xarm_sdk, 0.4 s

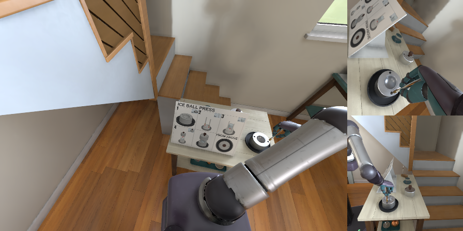R 404 -457 144, 0 1 -100, 86 51 1, 0, tips 15 39 124, 24 54 126, 6 52 126, -10 43 56, -22 42 51. Base. Camera 16 152 841, 60 1 -80, 2 -100 0
arm.set_servo_cartesian([403.6, -457.0, 144.5, 179.7, -0.3, 120.7])
arm.set_gripper_position(0)
arm.move_thumb(15.3, 39.3, 124.4)
arm.move_index(23.9, 54.4, 125.6)
arm.move_middle(5.9, 52.4, 125.6)
arm.move_ring(-9.9, 43.0, 55.5)
arm.move_little(-21.9, 42.1, 50.8)
base.move(0.0, 0.0, 0.0)

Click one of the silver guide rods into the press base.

arm.set_servo_cartesian([402.6, -457.3, 138.1, 179.8, -0.2, 120.6])
arm.move_thumb(16.6, 49.3, 120.5)
arm.move_index(22.0, 47.1, 122.9)
arm.move_middle(5.8, 48.8, 124.0)
arm.move_ring(-10.0, 42.8, 55.6)
arm.move_little(-21.5, 41.9, 51.1)
base.move(-0.1, 0.0, 0.0)
